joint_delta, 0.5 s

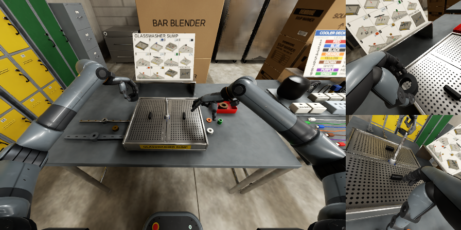R joints 35 59 -25 111 88 -69 -11, 563 -160 133, -8 14 -99, 55 83 8, 96, tips 17 -13 122, 29 106 124, 6 107 124, -13 40 67. L joints 41 53 -20 96 72 -73 21, 658 224 181, -9 -31 -95, -95 30 -1, 48, tips 17 -13 124, 26 -78 124, 6 -77 125, -14 -42 56. Torso joints 596. Base. Head 0 45. Camera 131 0 553, 71 0 -71, 0 -100 0

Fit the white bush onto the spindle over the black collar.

R364578568573433581694500t500500500i500500500m500500500r500500500 L572465471595487437614486t502476496i499512498m500513497r500500500 B500500500 E501500
